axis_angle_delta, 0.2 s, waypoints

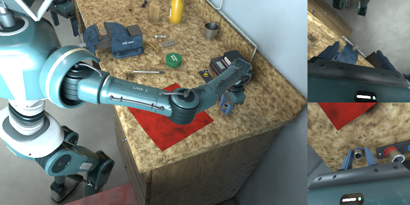R 474 -568 387, 1 0 -100, 57 82 0, 36. L 298 132 552, 0 0 -100, 0 100 0, 110. Base. Camera -266 -705 1180, 55 36 -75, 59 -80 5

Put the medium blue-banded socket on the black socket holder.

right position: 0.0 0.1 0.0; rotation: -0.36 0.82 0.45 0.1; gripper: 0.1
left position: 0.0 0.0 0.0
